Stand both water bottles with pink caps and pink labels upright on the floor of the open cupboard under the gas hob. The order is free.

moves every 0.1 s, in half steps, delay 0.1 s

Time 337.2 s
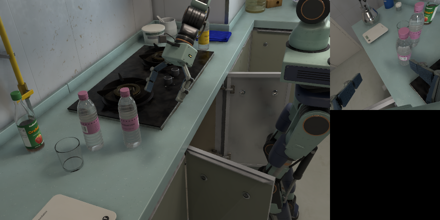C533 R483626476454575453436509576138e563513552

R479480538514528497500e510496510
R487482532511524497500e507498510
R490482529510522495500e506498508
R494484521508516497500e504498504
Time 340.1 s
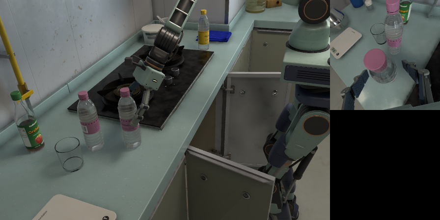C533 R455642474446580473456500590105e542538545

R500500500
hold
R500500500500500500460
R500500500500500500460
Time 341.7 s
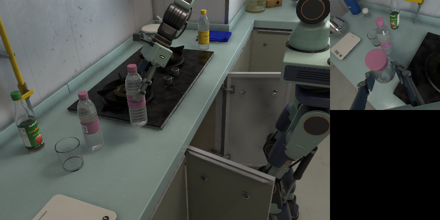C533 R464624490443579476462500592054e558520556

R550462593501516501500
R552468594501516501500
R553472593500518500500
R555478594499520501500e576458515
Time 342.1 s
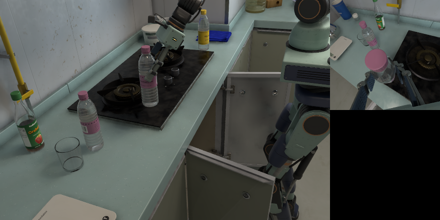C533 R475618510440579483473500596054e574508561

R555480597500520503500
R556484595500522500500
R555488594501524499500
R553492593500526500500
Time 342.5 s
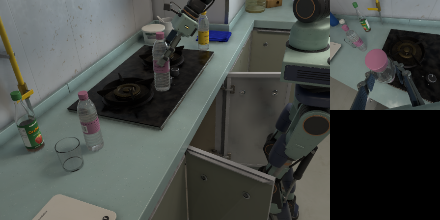C533 R489614534438578495492500600054e590500562

R555494597500530500500
R558496597500532500500e558488510
R559498595501534499500e554492509
R557502594500534500500e548494504
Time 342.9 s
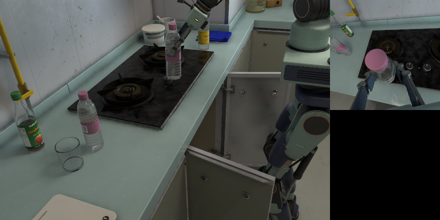C533 R502614555439578510516500599054e603497564

R556504590500536500500
R557506588501538499500
R556508581501538499500
R554510577501536499500
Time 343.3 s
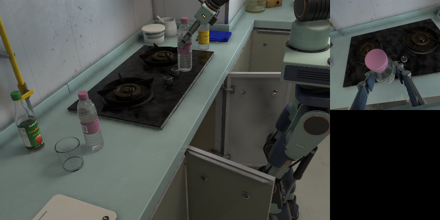C533 R513616572443578525540500592054e611496564

R554512574500538497500
R554512569499538499500
R554512566500538500500e512508517
R555514562501536499500e508510521
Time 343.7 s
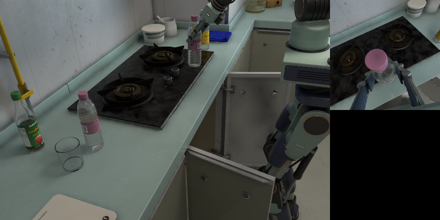C533 R526619589454579541567500574054e614497566

R555516556499536499500e505510513
R556516552499538499500e502510510
R556516549499538499500e498510514
R556518546499536499500e496512516
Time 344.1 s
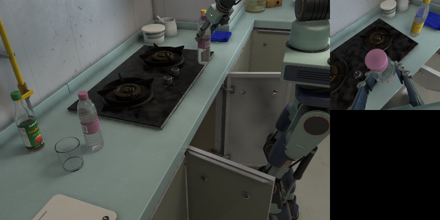C533 R537623599466580550583500555054e615499570

R557518542499536499500
R557518536500536500500
R559518533500538500500
R559520530499538499500
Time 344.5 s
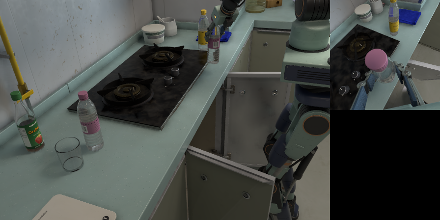C533 R550628608482580557595501530054e615501574

R562520527499538499500
R563522523499536499500
R564522519499536499500e504520525
R566522514500536500500e507522525
